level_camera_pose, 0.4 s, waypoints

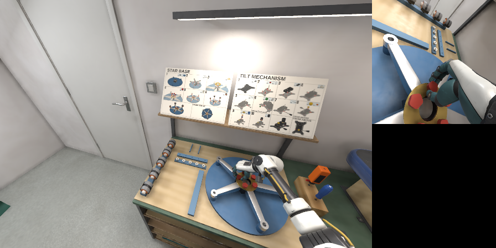R 312 703 448, 0 100 0, -75 0 66, 19, tips 16 30 124, 23 64 125, 6 65 125, -10 40 63, -21 39 57. Base. Head -13 35. Camera 817, 0 58 82, 100 0 0
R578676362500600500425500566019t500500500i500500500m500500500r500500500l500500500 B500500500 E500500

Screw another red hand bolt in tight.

R578676362500600500485500599005t500514496i500496499m500494498r500500496l500501497
